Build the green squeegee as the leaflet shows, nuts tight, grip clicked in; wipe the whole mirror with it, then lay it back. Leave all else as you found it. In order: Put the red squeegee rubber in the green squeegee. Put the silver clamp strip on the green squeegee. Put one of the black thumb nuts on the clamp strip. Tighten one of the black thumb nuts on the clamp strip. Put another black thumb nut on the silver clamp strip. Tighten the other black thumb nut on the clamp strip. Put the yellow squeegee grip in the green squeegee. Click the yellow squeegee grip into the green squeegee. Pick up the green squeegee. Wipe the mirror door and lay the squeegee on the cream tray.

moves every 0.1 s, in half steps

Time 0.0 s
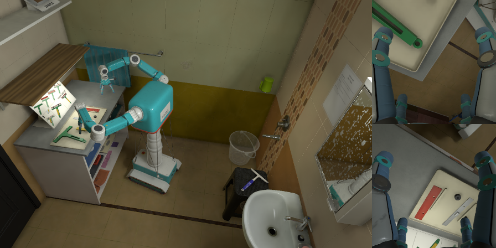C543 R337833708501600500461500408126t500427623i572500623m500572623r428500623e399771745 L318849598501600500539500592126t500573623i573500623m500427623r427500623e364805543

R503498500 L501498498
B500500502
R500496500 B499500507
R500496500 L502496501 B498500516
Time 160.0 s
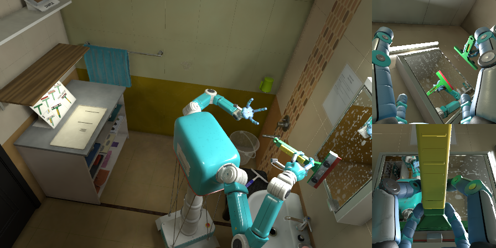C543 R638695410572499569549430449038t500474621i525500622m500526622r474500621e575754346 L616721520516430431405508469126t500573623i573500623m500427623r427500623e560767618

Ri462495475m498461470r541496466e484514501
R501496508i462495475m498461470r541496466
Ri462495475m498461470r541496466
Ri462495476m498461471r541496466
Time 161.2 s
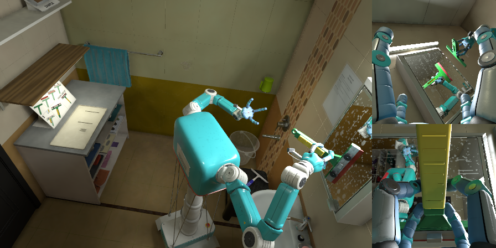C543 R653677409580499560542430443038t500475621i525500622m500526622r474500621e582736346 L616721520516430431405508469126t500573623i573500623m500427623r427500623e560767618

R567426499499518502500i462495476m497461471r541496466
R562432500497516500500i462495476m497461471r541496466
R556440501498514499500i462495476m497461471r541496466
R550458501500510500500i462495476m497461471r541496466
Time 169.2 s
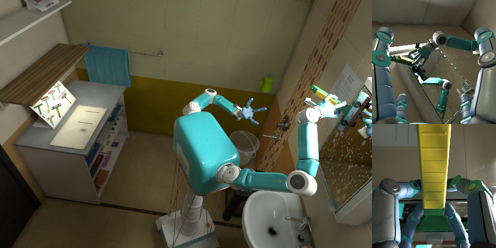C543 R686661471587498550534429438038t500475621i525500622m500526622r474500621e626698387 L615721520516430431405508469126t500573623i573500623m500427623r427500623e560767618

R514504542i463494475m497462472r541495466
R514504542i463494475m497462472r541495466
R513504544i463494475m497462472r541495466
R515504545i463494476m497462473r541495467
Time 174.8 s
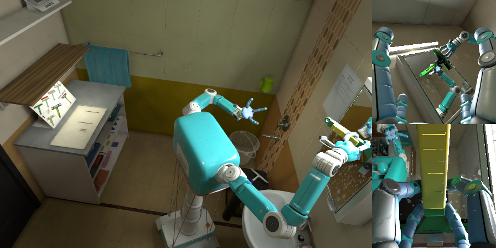C543 R678661408584498554537429440038t500475621i526500622m500526622r474500621e600719354 L615721520516430431405508470126t500573623i573500623m500427623r427500623e560767618

R508502533i462494474m497462474r540495469
R510504544i462494474m497462474r540495469
R511504547i462494473m497462474r540495469
R510502544i462494473m497462474r540495469
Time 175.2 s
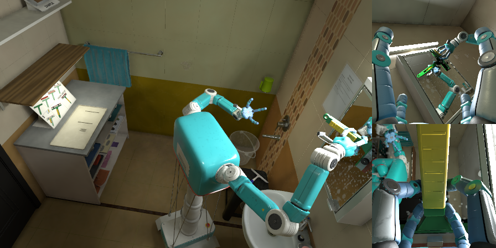C543 R679661414584498554537429440038t500475621i526500622m500526622r474500621e603717356 L615721520516430431405508470126t500573623i573500623m500427623r427500623e560767618

R510502544i462494473m497462474r540495469
R510504544i462494473m497462474r540495469
R511504547i462494473m497462474r540495469
R511504547i462494473m497462474r540495469
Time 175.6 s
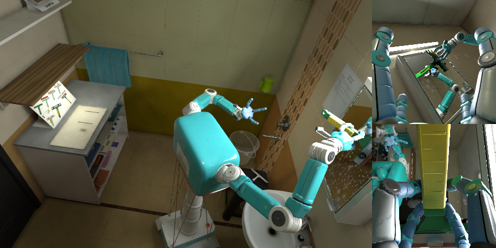C543 R680661422584498554537429440038t500475621i526500622m500526622r474500621e606715358 L615721520516430431405508470126t500573623i573500623m500427623r427500623e560767618

R509504546i462494473m497462474r540495469
R510504544i462494473m497462474r540495469
R510504544i462494473m497462474r540495469e493500495
R510504544i462494473m497462474r540495469
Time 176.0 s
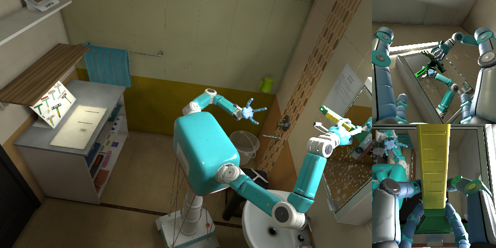C543 R681661429584498554537429440038t500475621i526500622m500526622r474500621e609712361 L615721520516430431405508470126t500573623i573500623m500427623r427500623e560767618

R510502544i462494473m497462474r540495469
R512504545i462494473m497462474r540495469
R510504544i462494473m497462474r540495469
R510504544i462494473m497462475r540495470
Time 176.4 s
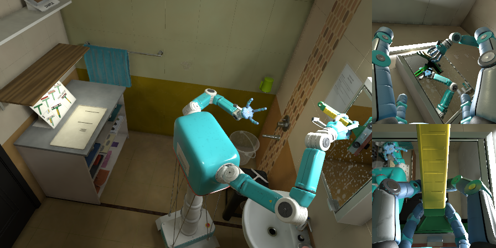C543 R681661436584498554537429440038t500475621i526500622m500526622r474500621e612709364 L615721520516430431405508469126t500573623i573500623m500427623r427500623e560767618

R512504543i462494473m497462475r540495470
R512504543i462494473m497462475r540495470
R512504543i462494473m497463475r540495470
R511504540i462494473m497463475r540495470
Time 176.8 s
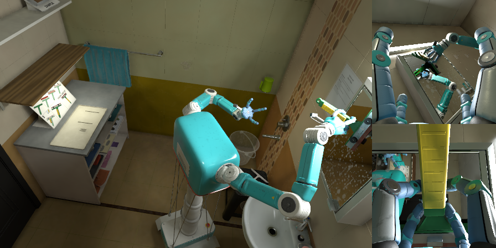C543 R683661444584498554537429440038t500475621i526500622m500526622r474500621e615707368 L615721520516430431405508470126t500573623i573500623m500427623r427500623e560767618

R509504536i462494473m497463475r540495470
R507504525i462494473m497463475r540495470
Ri462494473m497463475r540495470
Ri462494473m497463475r540495470
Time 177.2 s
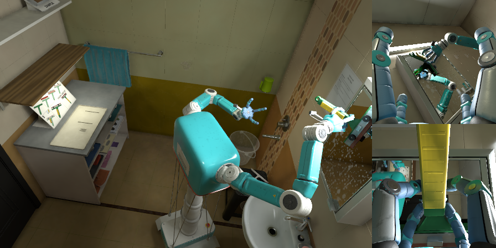C543 R683661447584499554537429440038t500475621i526500622m500526622r474500621e616705370 L615721520516430431405508470126t500573623i573500623m500427623r427500623e560767618

Ri462494473m497463475r540495470
Ri462494473m497463475r540495470
R495502511i462494473m497463475r540495470
R481502513i462494473m497463475r540495470
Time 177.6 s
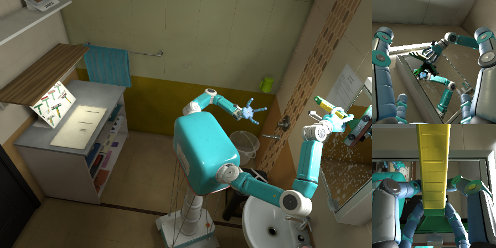C543 R682661448584499554537429440038t500475621i526500622m500526622r474500621e616705370 L616721520516430431405508470126t500573623i573500623m500427623r427500623e560767618

R465506512t500528484i462494473m497463475r540495470
R455510505i462494473m497463475r540495470
R462524478t500528483i462494473m497463475r540495470
R475544448i462494473m497463475r540495470
